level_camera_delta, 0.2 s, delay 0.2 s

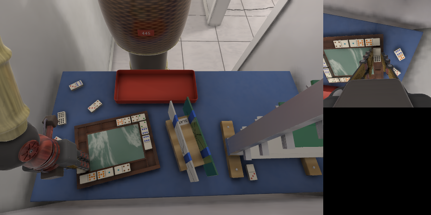R -233 559 59, 0 100 -1, -97 0 -23, 24. Base. Camera 1374, 3 91 41, 100 -4 0

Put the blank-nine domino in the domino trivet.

R502501500500500500490 B500500500
